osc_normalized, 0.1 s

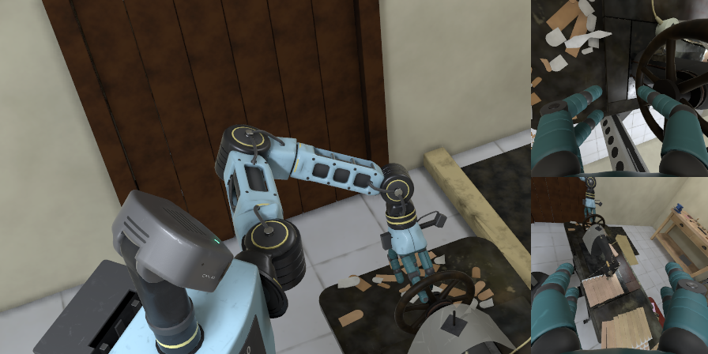R 512 -67 1261, -8 87 -49, 88 30 37, 112, tips 19 -66 131, 19 66 131, -19 66 131, -19 -66 131. L 200 520 915, 24 -27 -93, 67 -65 36, 43, tips 19 30 131, 19 -30 131, -19 -30 131, -19 95 113. Camera 580 -482 2226, -42 61 -67, 88 44 -15

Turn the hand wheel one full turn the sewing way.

[0.002, 0.003, -0.001, 0.000, 0.000, 0.000, -1.00, 0.000, 0.000, 0.000, 0.000, 0.000, 0.000, 0.000, 0.000, 0.000, 0.000, 0.000, 0.000, 0.034, 0.037, 0.007, 0.003, -0.005, -0.001, 0.22, 0.000, 0.000, 0.000, 0.000, 0.000, 0.000, 0.000, 0.000, 0.000, 0.000, 0.000, 0.000]
